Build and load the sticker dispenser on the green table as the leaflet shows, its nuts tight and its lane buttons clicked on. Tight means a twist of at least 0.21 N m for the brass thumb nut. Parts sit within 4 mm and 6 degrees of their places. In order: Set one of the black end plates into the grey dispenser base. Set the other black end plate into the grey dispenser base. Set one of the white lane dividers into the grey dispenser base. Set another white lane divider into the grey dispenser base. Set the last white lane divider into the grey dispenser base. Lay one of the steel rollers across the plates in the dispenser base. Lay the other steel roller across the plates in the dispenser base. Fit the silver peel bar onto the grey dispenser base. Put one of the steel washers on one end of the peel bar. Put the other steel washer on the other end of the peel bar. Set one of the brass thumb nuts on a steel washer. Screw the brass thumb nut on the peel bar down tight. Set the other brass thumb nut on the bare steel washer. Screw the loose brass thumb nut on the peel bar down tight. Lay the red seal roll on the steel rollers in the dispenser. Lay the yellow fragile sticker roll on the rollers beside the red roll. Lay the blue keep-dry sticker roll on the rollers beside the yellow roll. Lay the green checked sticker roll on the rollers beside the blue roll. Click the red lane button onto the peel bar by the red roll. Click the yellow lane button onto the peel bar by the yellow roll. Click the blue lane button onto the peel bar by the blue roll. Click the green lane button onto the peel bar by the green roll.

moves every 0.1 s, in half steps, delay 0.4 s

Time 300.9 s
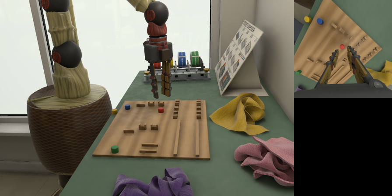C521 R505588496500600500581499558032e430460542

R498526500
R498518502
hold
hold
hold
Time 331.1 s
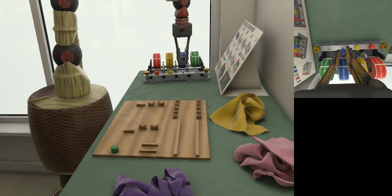C521 R536586594500600500400500506020e447464570

hold
hold
hold
hold
hold
R496496498
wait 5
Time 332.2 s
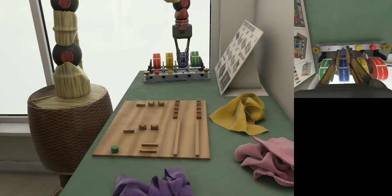C521 R536586594500600500400500506020e447464570

hold
R498510498
R498524498
R498534498
R498530498
R498524498
R498518498
hold
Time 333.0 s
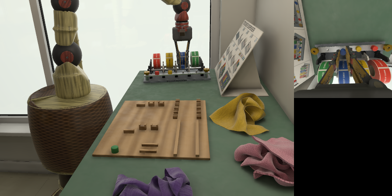C521 R536591594500600500400500506020e450465571

R496502498
hold
hold
R496504498
R496510498
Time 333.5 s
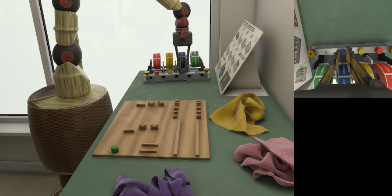C521 R536595594500600500400500506020e451467571

R496516498
R496522498
R496524498
hold
hold
R496512498
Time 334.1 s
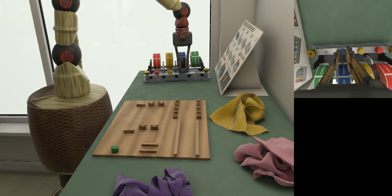C521 R536595594501600500400500506020e452467571

R496500498500498500500
R496496498
R496492498
hold
hold
hold
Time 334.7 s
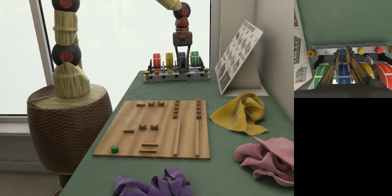C521 R536595594500600500400500505020e452467571

R496492498500500500512
hold
hold
hold
hold
hold
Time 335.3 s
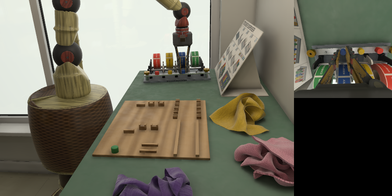C521 R536595594500600500400500505020e451467571

hold
hold
R498488498
R498474498
R496454494
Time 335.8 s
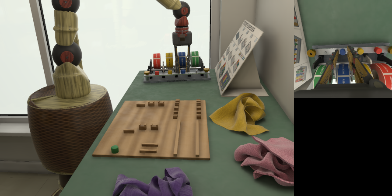C521 R536595594500600500400500505032e451466571

R493438488
R484440467
R471464436
R461486412
R456498397
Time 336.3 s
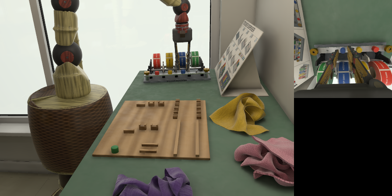C521 R536589593500600500400500505032e449465571

R454500393
R452502393
R452502393
R452502391
R452502391
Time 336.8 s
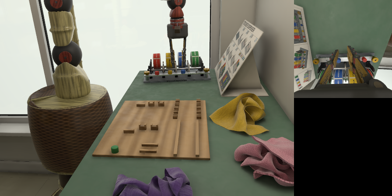C521 R527583571500600501400500505032e436459562

R454502391
R454502391
R452502391
R452502391
R452502391
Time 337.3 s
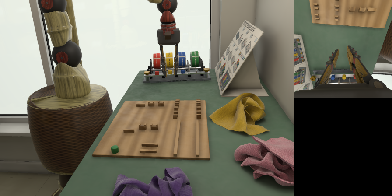C521 R516584546501600501400501505032e429457556

R454502391498502502500
R454502391
R454502391
R452502391
R452500391
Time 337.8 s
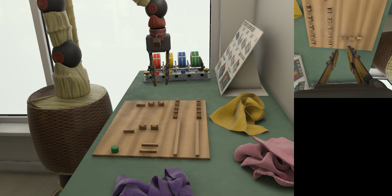C521 R504585518501600501400501505032e423457551

R454500391
R454502391
R454502391
R454502391
R454502391496500500500
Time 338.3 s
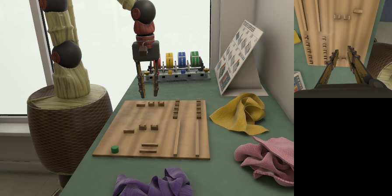C521 R491586488500600501400500506032e424458542

R454502393
R454500393
R454500393
R454502393
R457506400
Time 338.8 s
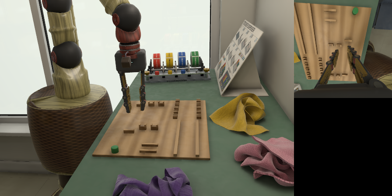C521 R480587460501600501400501506032e425461529

R463516414
R473524440
R488530469
R497524490
hold
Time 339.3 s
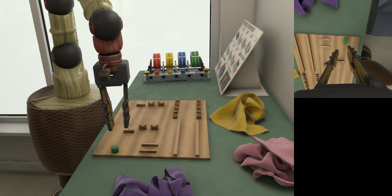C521 R469589435501600501400501506032e426465517

R500500502
hold
hold
hold
hold
